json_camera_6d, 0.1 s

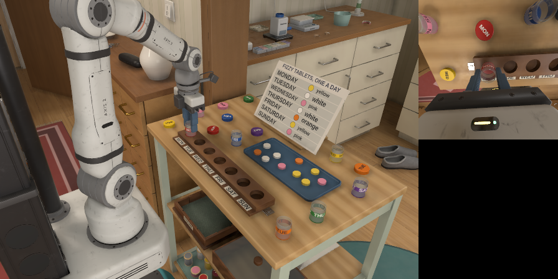R -60 -46 1125, 2 84 55, 55 45 -71, 34. Base. Camera 627, -2 -84 -54
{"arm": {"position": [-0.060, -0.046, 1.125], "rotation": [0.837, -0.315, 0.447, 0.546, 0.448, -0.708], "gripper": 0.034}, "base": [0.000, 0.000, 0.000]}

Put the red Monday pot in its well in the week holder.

{"arm": {"position": [-0.060, -0.038, 1.130], "rotation": [0.837, -0.315, 0.447, 0.546, 0.447, -0.708], "gripper": 0.028}, "base": [0.000, 0.000, 0.000]}
